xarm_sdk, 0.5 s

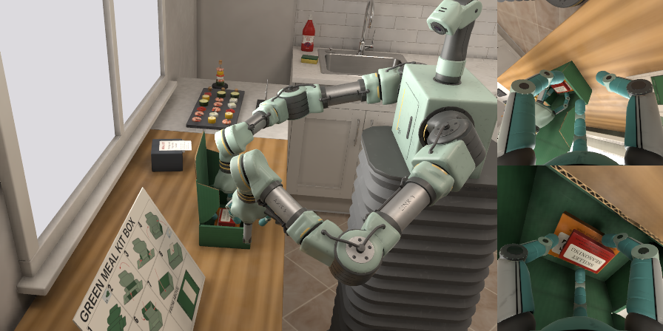R 573 7 921, 0 0 -100, -3 100 0, 71, tips 0 -44 147, 38 22 146, -37 22 146. L 498 225 1031, 0 -41 -91, 1 91 -41, 54, tips 0 35 147, 30 -18 147, -30 -17 146. Base. Camera 456 1244 1765, 4 -88 -48, -100 -8 5
right.set_servo_cartesian([572.7, 7.0, 921.5, 179.9, 0.0, -178.5])
right.set_gripper_position(426)
right.move_thumb(0.0, -43.6, 146.8)
right.move_index(38.0, 21.9, 146.1)
right.move_middle(-37.5, 21.8, 146.1)
left.set_servo_cartesian([498.0, 225.5, 1030.8, -156.1, 0.1, 179.7])
left.set_gripper_position(323)
left.move_thumb(0.0, 35.1, 146.9)
left.move_index(30.3, -17.5, 146.6)
left.move_middle(-30.1, -17.4, 146.4)
base.move(0.0, 0.0, 0.0)

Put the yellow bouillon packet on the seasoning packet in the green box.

right.set_servo_cartesian([526.8, -40.1, 976.1, 179.9, 0.0, -178.4])
right.set_gripper_position(427)
right.move_index(38.8, 22.3, 146.1)
right.move_middle(-38.0, 22.2, 146.1)
left.set_servo_cartesian([498.0, 225.3, 1030.9, -156.1, 0.2, 179.7])
left.move_thumb(0.0, 35.9, 146.4)
left.move_index(30.6, -17.7, 146.8)
left.move_middle(-30.3, -17.4, 146.4)
